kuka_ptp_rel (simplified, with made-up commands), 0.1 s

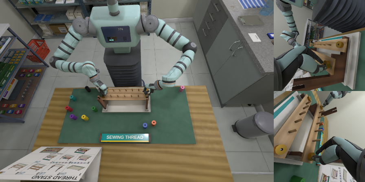R joints 47 51 -50 126 60 -80 32, 443 -104 151, 38 -18 -91, 48 88 3, 1, tips 16 30 105, 13 50 105, 5 37 62. L joints 44 66 -43 102 134 -75 -74, 445 204 150, 35 -23 -91, 47 88 -4, 2, tips 14 -29 105, 13 -49 105, 5 -37 62. Torso joints 329. Base. Camera 830 178 913, -48 -5 -88, -1 100 -5

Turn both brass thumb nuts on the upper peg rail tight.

R: PTP_REL {A1 0.82, A2 1.55, A3 -0.01, A4 -3.90, A5 12.33, A6 5.76, A7 -20.42}
R: GRIP(1.8)
L: PTP_REL {A1 -0.47, A2 2.38, A3 -1.71, A4 5.14, A5 -12.99, A6 8.24, A7 14.59}
